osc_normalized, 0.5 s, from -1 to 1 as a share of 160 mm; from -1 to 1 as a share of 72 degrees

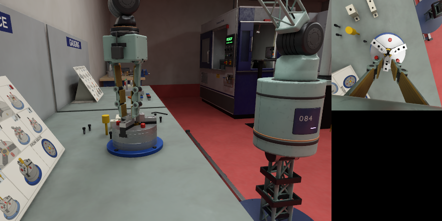R 223 -767 143, 0 0 -100, 49 87 0, 34. Camera 977 -755 307, -96 15 -22, 15 99 -1

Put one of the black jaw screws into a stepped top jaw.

[-0.433, -0.263, 0.111, -0.002, 0.001, 0.351, 0.67]
